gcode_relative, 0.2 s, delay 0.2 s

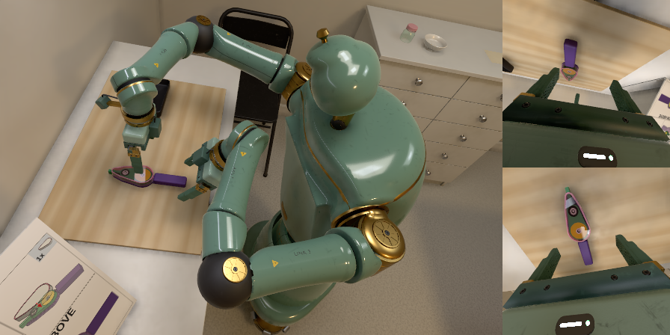R 555 -112 111, 0 0 -100, -26 -97 0, 104. L 456 -25 103, 60 -14 -79, 23 97 0, 95. Base. Camera 499 437 791, -24 -56 -79, -97 20 16

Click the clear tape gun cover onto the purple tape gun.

T1 G91 G1 X-7.0 Y-7.2 Z13.1 A0.0 B0.0 C0.0 S106.9
T2 G91 G1 X-0.6 Y30.6 Z11.0 A0.9 B3.2 C1.1 S107.1
